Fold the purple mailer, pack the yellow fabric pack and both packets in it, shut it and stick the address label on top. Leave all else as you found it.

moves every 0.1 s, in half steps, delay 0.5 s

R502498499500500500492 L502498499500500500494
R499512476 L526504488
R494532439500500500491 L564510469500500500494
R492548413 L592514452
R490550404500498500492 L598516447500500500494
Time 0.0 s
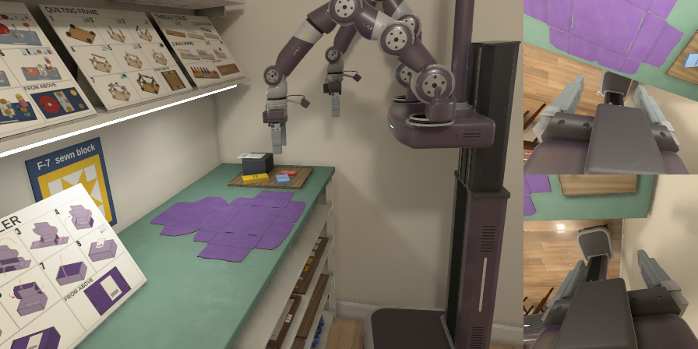C518 R568573651499600500520500598094e609461635 L508582561500600500518500598094e559480547

R489550403 L598516447500502500500
R487552404 L598516450500502500494
R491540429 L599518452
R497518467 L598518450
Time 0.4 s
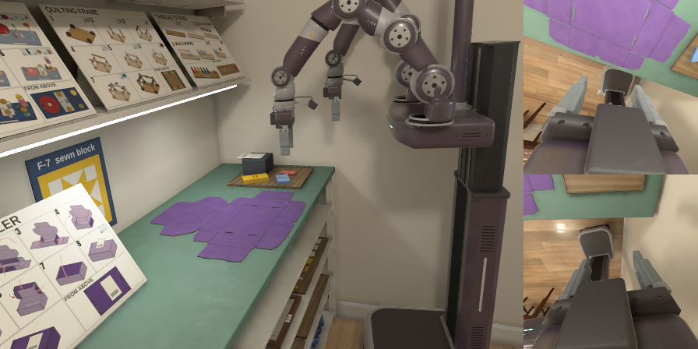C518 R567579641500600500520500598078e604463632 L518584556500600500518500598082e564475545

R501502492 L575512463
L538504484
hold
hold
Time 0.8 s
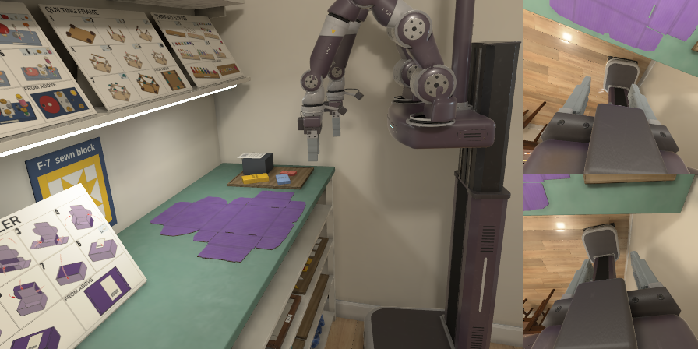C518 R564589623501600501519499598070e594469623 L538588545499600501519500598070e572470539

hold
B502503499
B506511495
L502498499 B512523490
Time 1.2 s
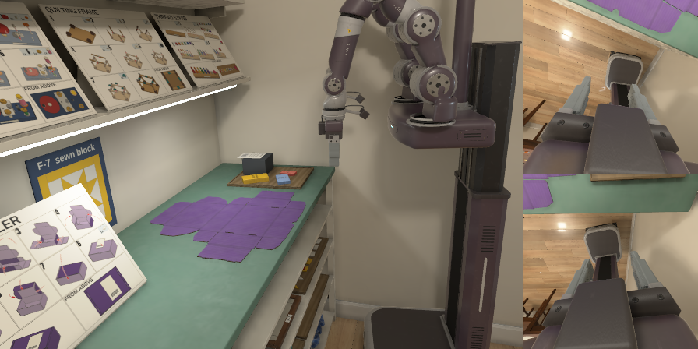C518 R564589622500600500519500598070e594469623 L548590540499600500519500598070e575468537

B518534486
B523543482
B527550478
B530556476
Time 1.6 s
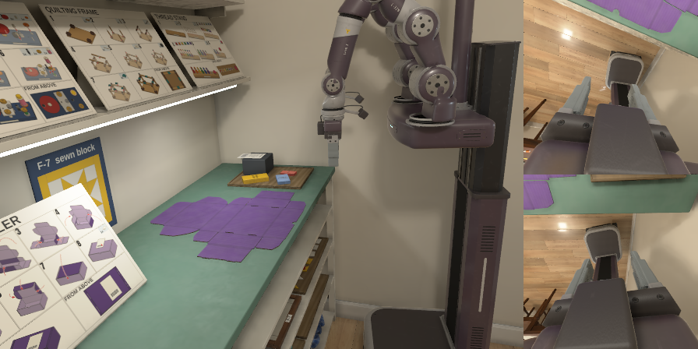C518 R564589621500600500519500598070e593469623 L547590540500600500519500598070e575468537

B531558475
B531558475
B530556476
B528552478
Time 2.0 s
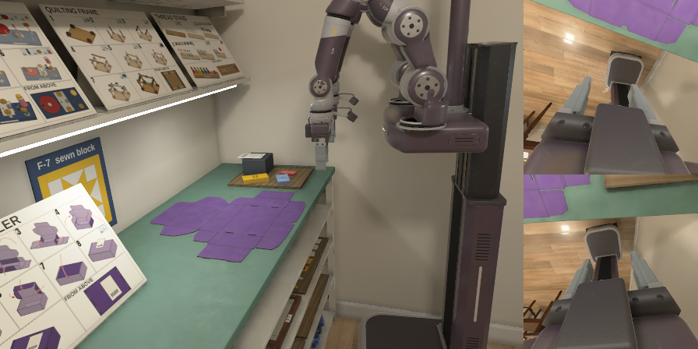C518 R553589609500600500524500597070e583469609 L533590529500600500524500597070e560468524

B524545481
B519536484
B514526489
B508514494
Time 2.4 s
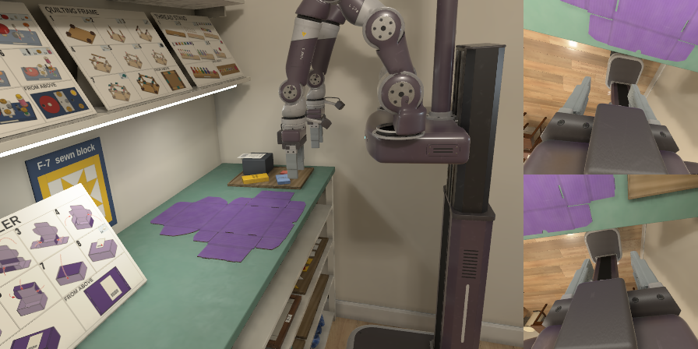C518 R540589596500600500530500595070e572469596 L514590518500600500531500595070e544468513

hold
hold
hold
hold
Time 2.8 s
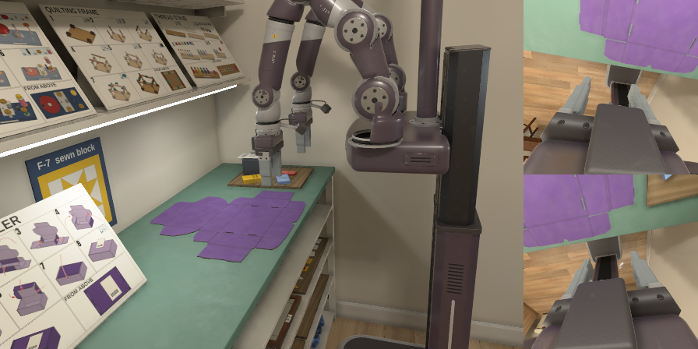C518 R528589586500600500535500594070e559469583 L498590508500600500536499593070e527468502

hold
hold
hold
hold
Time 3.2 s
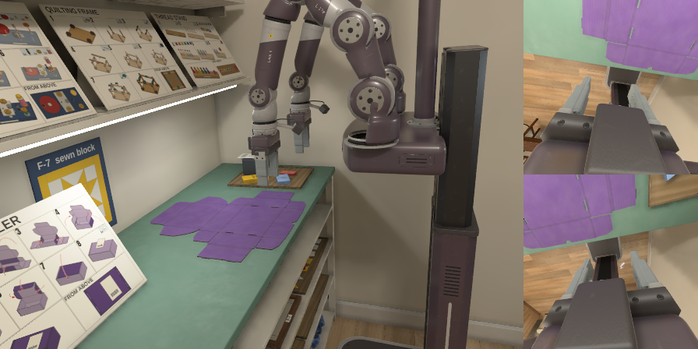C518 R528589586500600500536500593070e557469581 L497589509500600500536500593070e523468500

hold
hold
R502500499 L502500499
R502508499e500510500 L502510499e500510500
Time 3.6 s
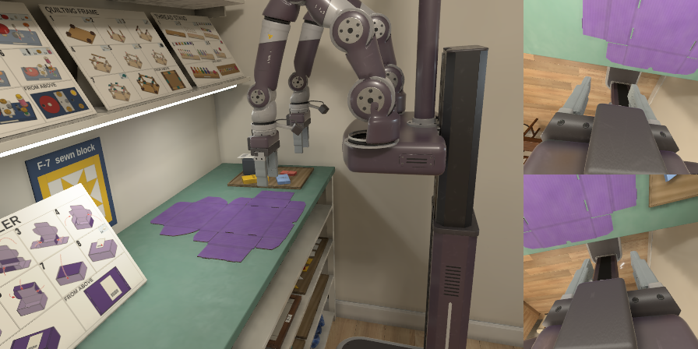C518 R527589585500600500536500593070e556469581 L496590508500600500536500593070e523468500

R502524499e500526500 L502524499e500526500
R503536500e502538499 L503534500e502536499
R503534500e503538500 L503534500e503536500
R503524500e503526500 L503524500e503526500
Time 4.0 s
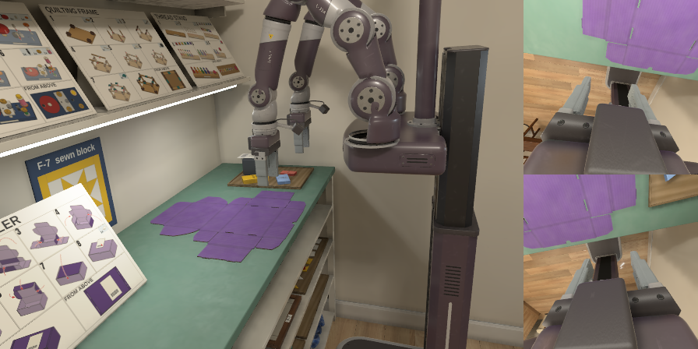C518 R527590585500600500536500593070e556469581 L497590508500600500536500593070e523468500

hold
hold
hold
hold
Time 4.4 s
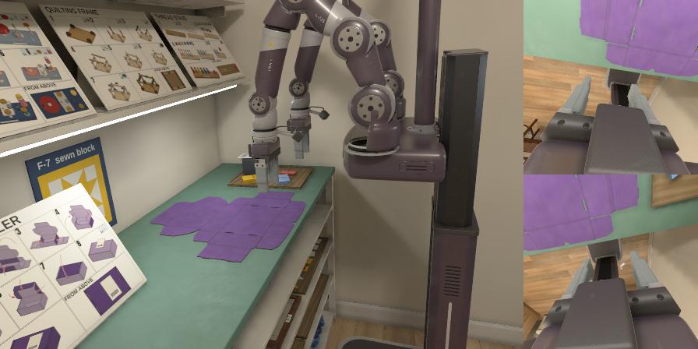C518 R527596585500600500536500593070e556476581 L497596508500600500536500593070e523475500

R464524512498500501500 L464524515502500499500
R425548524 L426550529
R402564533497500500500 L405566537503500498500
R396566535497500502500 L401566538504500499500
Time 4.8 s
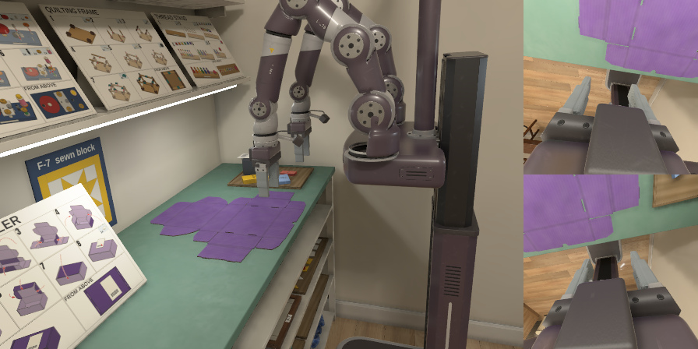C518 R527597585500600500536500593070e557477581 L497597508500600500536500593070e523476500

R400564534 L402564537
R403562531498500504500 L407562536504500502500
R406560532498500504500 L410562536504500502500
R406560532498500504500 L410562536504500502500
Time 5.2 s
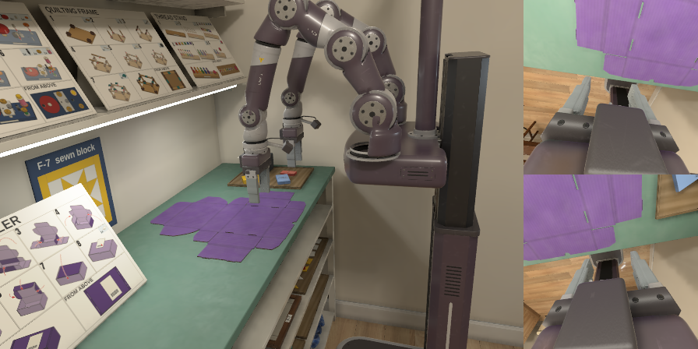C518 R515606589500600498536501593070e545486585 L485606513502600501536498593070e511485504

R410556531498500504500 L414558536504500502500
R416554529498500504500 L419554532504500502500
R425548524498500504500 L428548528504500502500
R437542520498500504500 L440542523504500502500
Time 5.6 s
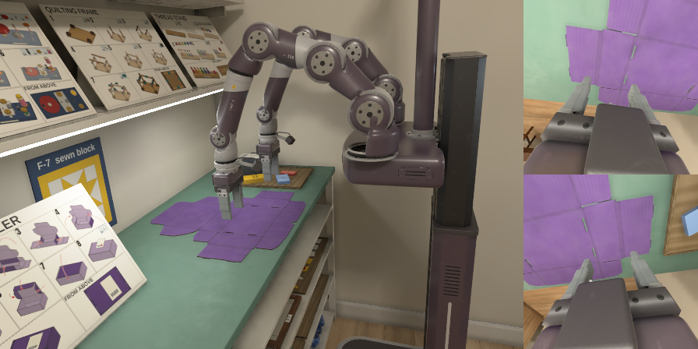C518 R496618595500600496536503593070e534499589 L467618520502600503536496593070e500498507

R463534511 L465536517
R487530503 L489530509
R499524498 L500524503
R500520497 L503520500
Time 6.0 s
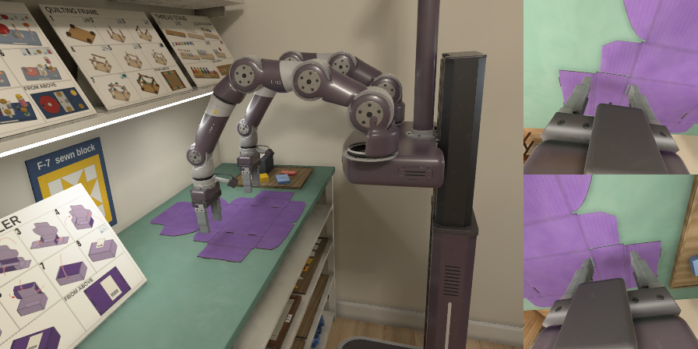C518 R478630602499600494536506593070e524517593 L449630527503600505536494593070e491517510

R499510498 L503512500
L503504500
hold
hold
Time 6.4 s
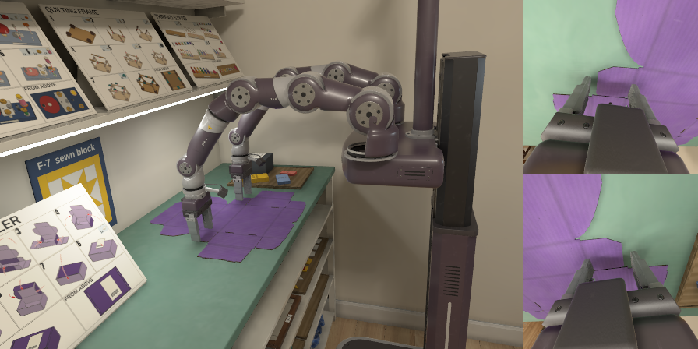C518 R471638603498600494536507593070e520531595 L442639530503600507536493593070e487531512

hold
hold
R503496500
hold
hold
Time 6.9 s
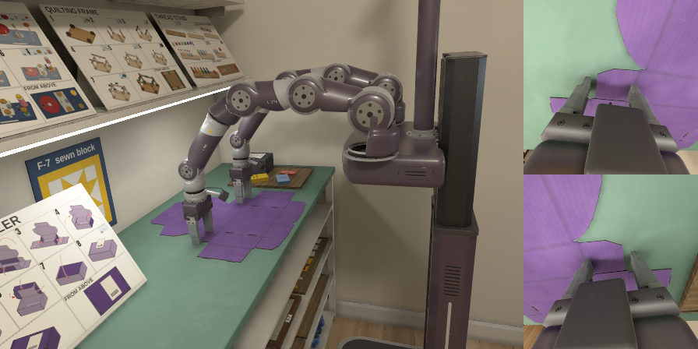C518 R471639603497600494536507593070e520533595 L442640530502600506536493593070e487532512

hold
R502502499
R502504499
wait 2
L503504500
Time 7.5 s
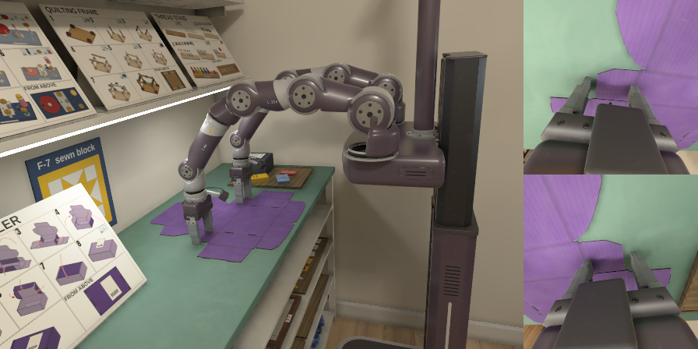C518 R471639603497600494536507593070e520533595 L442640530502600506536494593070e487532512

L503506500
hold
hold
R502504499 L503506500
R502508499
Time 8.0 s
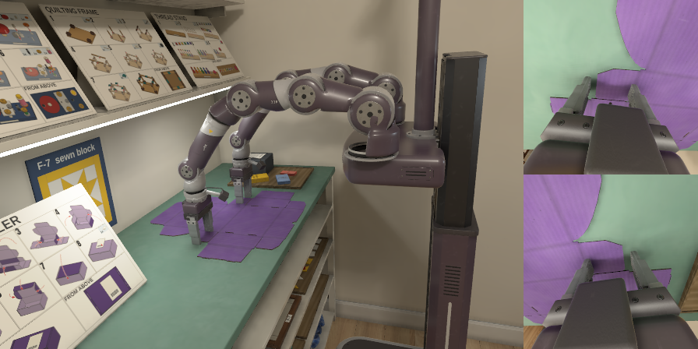C518 R471639603497600494536506593070e520533595 L442640530502600506536494593070e487532512

hold
hold
R498504484 L511504511
R494500472 L519500521
R495498474 L519498521503498498500
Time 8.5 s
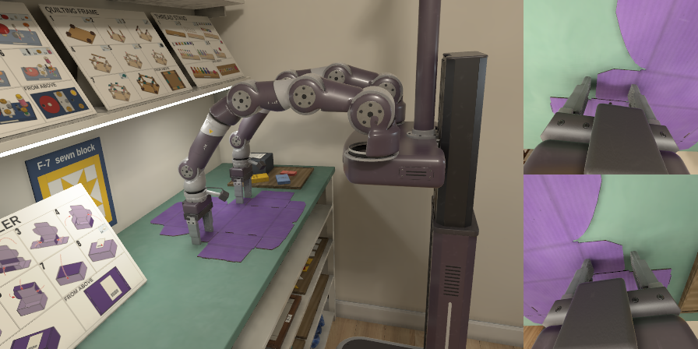C518 R471639603497600494536506593070e520533595 L442640530502600506536494593070e487532512

R498494484 L513494513
R499488488494498502500 L509488511
R497480487 L507480512504500499500
R496474485494500502500 L508474514506500498500
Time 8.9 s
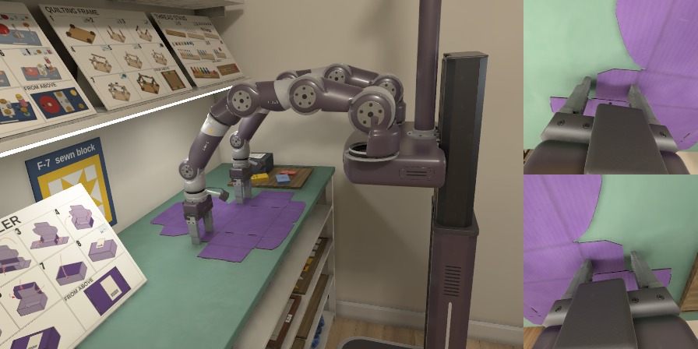C518 R470639602498600495536505593071e520533593 L443640531502600505536494593071e487532513

R495472484492500503500 L511472517508502497500
R493468478 L511468521509502498500
R492466473491500504500 L512468526510500497507
R490468470491500504507 L515468529511500494500
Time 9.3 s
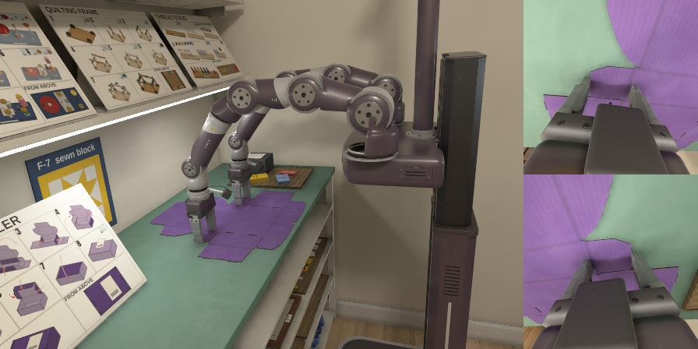C518 R470639600498600495536506593073e520532593 L444639532502600505535494593073e488530514

R488474469488500504490 L516474531511502494490
R489480466488500504500 L516480533511502494500
R488486461486500505483 L518488539514500495489
R486498458485498504500 L518498539515500493500
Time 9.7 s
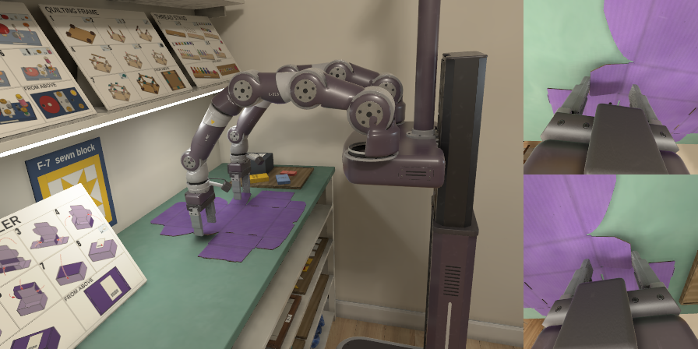C518 R469632598497600493536507593073e521526592 L445632534502600507535493593073e489524514

R486510458485498504489 L519510541514500492489
R487520460485500504500 L519518538514500492500
R488530464485500504491 L517528535514500492491
R490540470485500504500 L515538529512500493500
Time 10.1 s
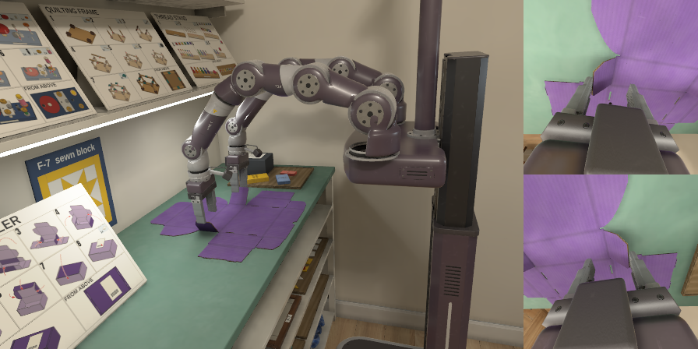C518 R468625594495599490536511593064e521522591 L446625538503599510536489593064e491520515

R492546476488498504494 L513544523511500494493
R495550484488498504500 L512548519512500493500
R491528482486500508497 L504524522515500496500
R498516481 L511516517512500499500
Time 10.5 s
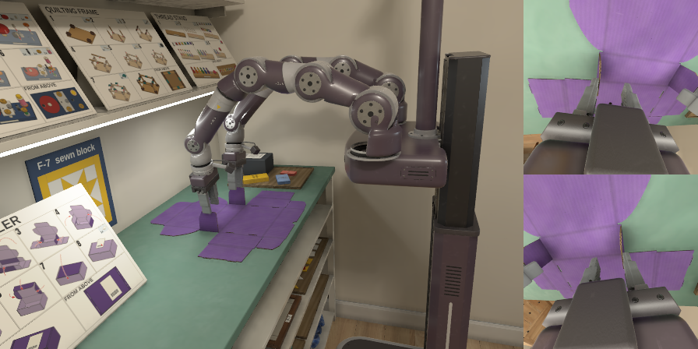C518 R464622586493598482535519592034e521522588 L449622547506598518535481592034e492519517

R503518480495500504500 L514518515
R501522484 L511520514
R497522490 L506520511500500500497
R498516494500500500500 L502516506
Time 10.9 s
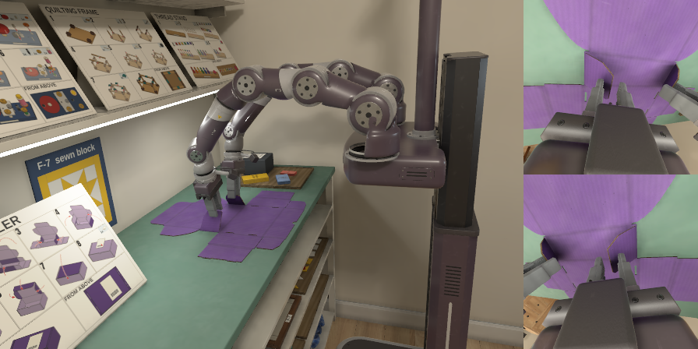C518 R462629581491597475534526590028e520528588 L451629551510596525534474590027e491524518

R499510496 L502510503
hold
L503500500
hold
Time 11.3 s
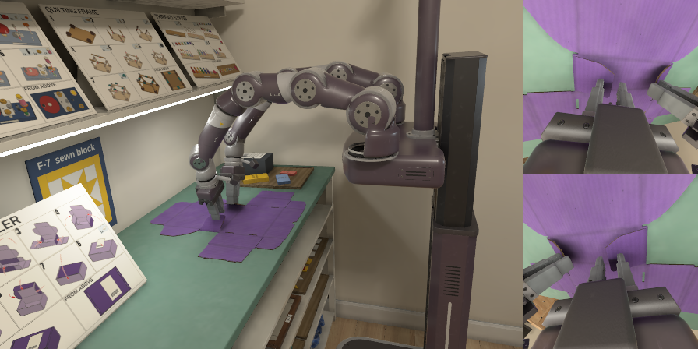C518 R462634578489595471534531589025e519532587 L453634555511595529534469589027e490529519

hold
hold
hold
hold
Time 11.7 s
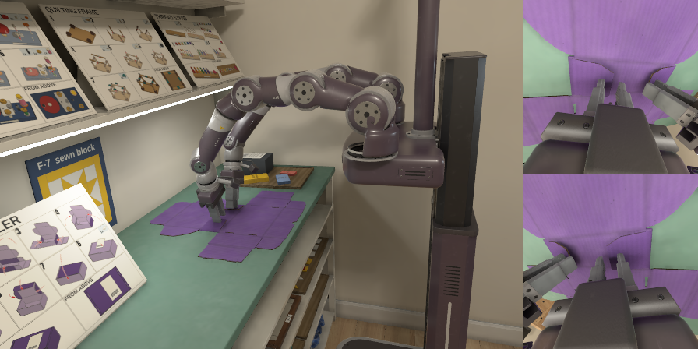C518 R461636577489595471534531589025e518534587 L453636555511595529534469589024e490530519

hold
L503498500
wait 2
R504476509 L500474490
R508454517 L497452482
R511440521 L496440478
R515442523502500499507 L496442475499500498507
R523440540503500498500 L493440455496500501500
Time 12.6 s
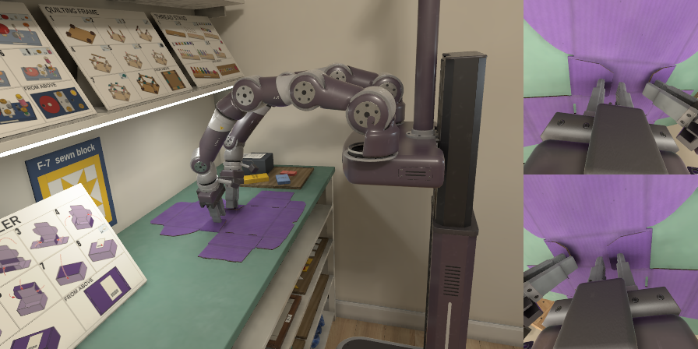C518 R461636577489595471534531589025e518534587 L453636555511595529534469589024e490530519

R538440556506500495507 L492440430491500502509
R559446558508500494500 L507446417490500500500
R579458548510500493507 L527458414487502500508
R597482524510498493500 L556482419487502500500
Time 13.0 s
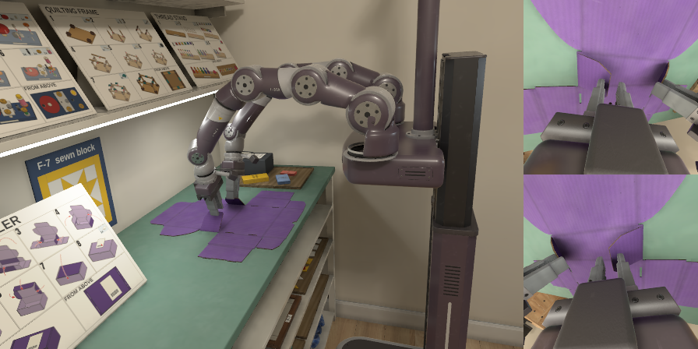C518 R463625581488595472534531589032e521524589 L452625551510595529534469589029e491521516

R607504501510498493507 L579506429488500501507
R609524487508500491500 L589528439488500501500
R604536481508500491507 L591538448488500501507
R597548479510498493500 L586548454487500500500
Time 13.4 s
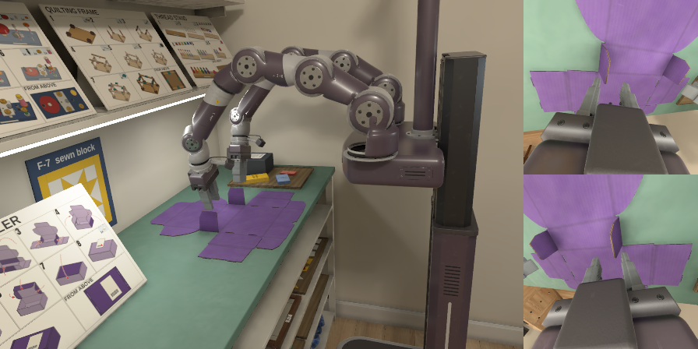C518 R474615592491597477535525590046e527510594 L453615536509597523534475591046e494508508

R590552479510498493506 L581552458487500500506
R581552481508500494500 L575552463490502500500
R575550480508500494505 L569550465491502502504
R568544483506500495500 L563546470491500502500
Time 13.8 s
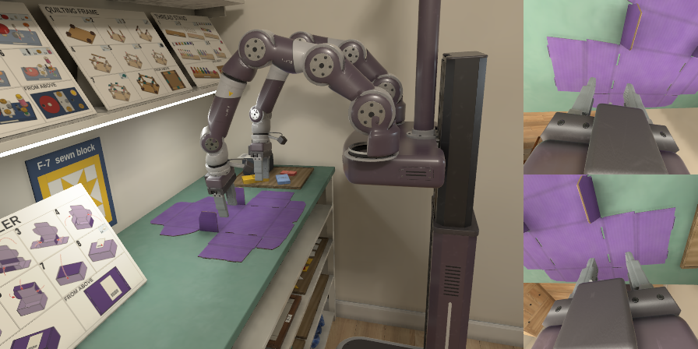C518 R495618591496598483536518592060e533503592 L470619523508598516534483592060e498502505

R559540485506500495500 L553542474493500500500
R536534490 L535536486
R514530495 L515530496
R500524497 L504524502
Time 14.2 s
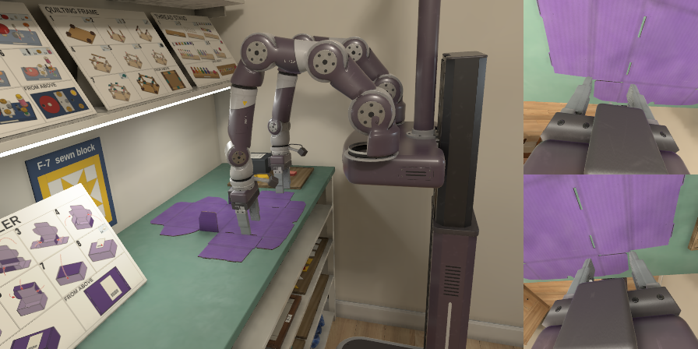C518 R510628587500599488536511593071e533505590 L483629515508599509535489593070e499504505

R499520498 L501518502
R502510499 L503510500
L503508500500500500500
hold
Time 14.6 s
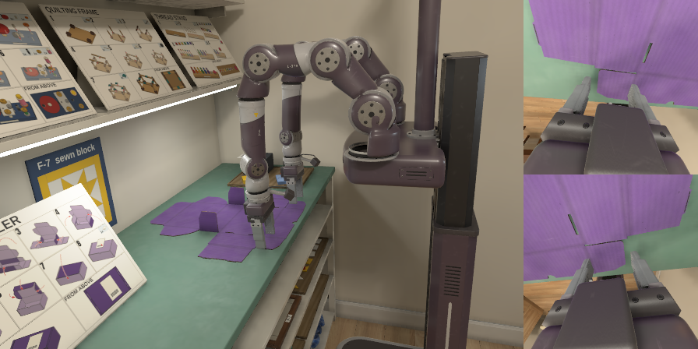C518 R520637585503600492536507593071e532512587 L492638511507600505535492593070e499512505

hold
R496504488 L508502514
R491502479 L512500526
R491500479 L511496524
